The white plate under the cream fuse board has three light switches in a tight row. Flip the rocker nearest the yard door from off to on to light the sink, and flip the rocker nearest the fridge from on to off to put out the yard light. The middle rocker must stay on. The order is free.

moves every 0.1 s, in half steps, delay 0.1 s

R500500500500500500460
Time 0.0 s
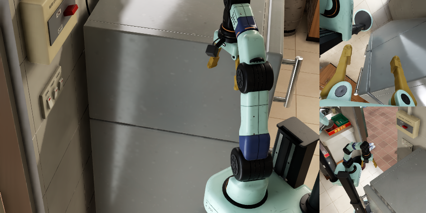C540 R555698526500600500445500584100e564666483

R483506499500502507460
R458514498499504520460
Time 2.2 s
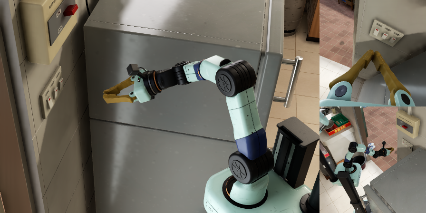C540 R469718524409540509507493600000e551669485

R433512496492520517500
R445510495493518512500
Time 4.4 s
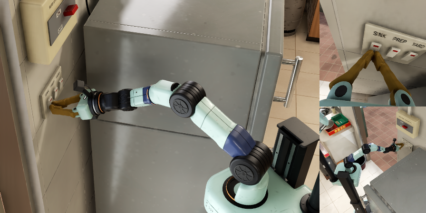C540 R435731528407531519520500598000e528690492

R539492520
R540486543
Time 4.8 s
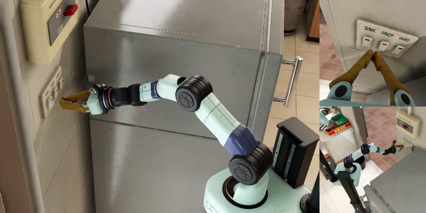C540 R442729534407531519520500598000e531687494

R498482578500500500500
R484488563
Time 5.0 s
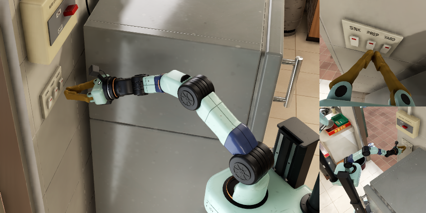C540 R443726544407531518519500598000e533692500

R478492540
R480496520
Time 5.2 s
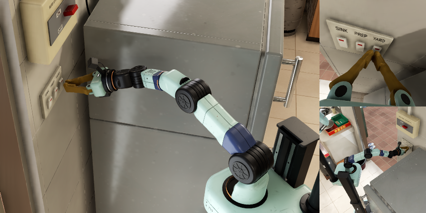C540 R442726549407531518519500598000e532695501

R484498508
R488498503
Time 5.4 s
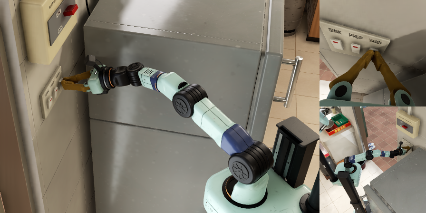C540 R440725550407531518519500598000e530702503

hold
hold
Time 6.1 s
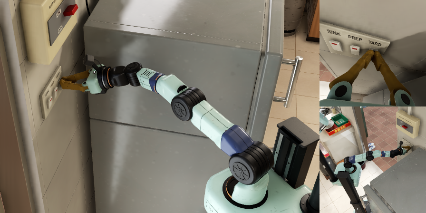C540 R440725550407531519520500598000e530702503

R576480484500500500540
R586476482500500500540
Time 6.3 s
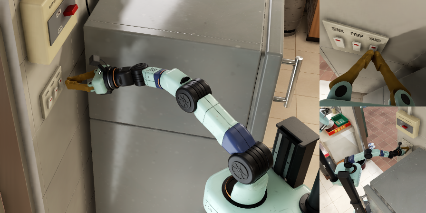C540 R445724549407531519520500598000e534693502

R586476482500498500540
R571480485499498498540
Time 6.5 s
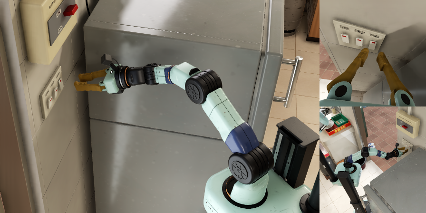C540 R456721547407530520521500598050e542682498

R553486490499498498540
R529494493499498498534
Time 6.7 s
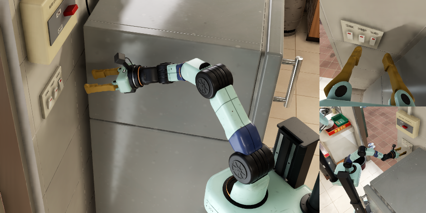C540 R462719546407530519520500598066e544679497

hold
hold
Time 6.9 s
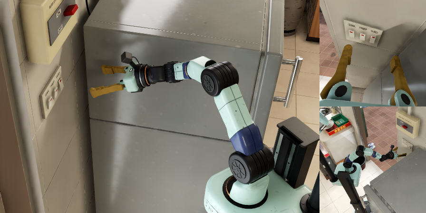C540 R466719545407531519520500598100e546677496

R499500498500500500500
hold
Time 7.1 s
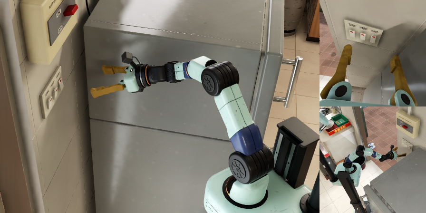C540 R466719545407531519520500598100e547677496

hold
hold
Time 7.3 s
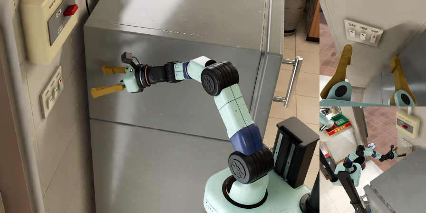C540 R466719545407531519520500598100e547677496

hold
hold
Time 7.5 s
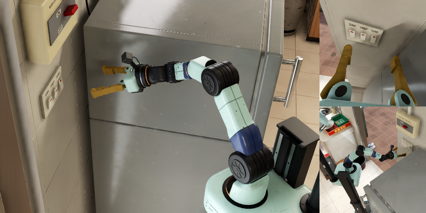C540 R466719545407531519520500598100e547677496

hold
hold
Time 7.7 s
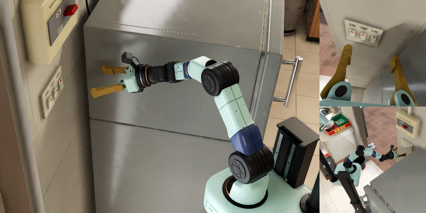C540 R466719545407531519520500598100e547677496

hold
hold
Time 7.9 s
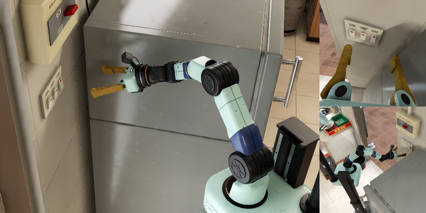C540 R466719545407531519520500598100e547677496

done
